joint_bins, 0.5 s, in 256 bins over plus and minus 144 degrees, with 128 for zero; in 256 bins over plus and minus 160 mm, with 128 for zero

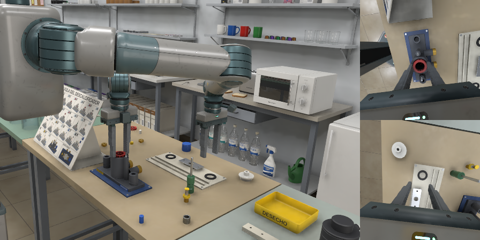R joints 87 33 -109 88 -92 69 -35, 656 -213 101, 0 0 -100, -100 0 0, 58. L joints 86 7 -111 125 -106 75 32, 361 -34 115, 0 0 -100, 100 1 0, 46. Torso joints 857. Base. Camera -276 -1027 590, 66 70 -28, 74 -67 5

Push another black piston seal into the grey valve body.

128 128 128 128 128 128 128 115 129 128 129 129 129 128 128 123 128 128 128 128
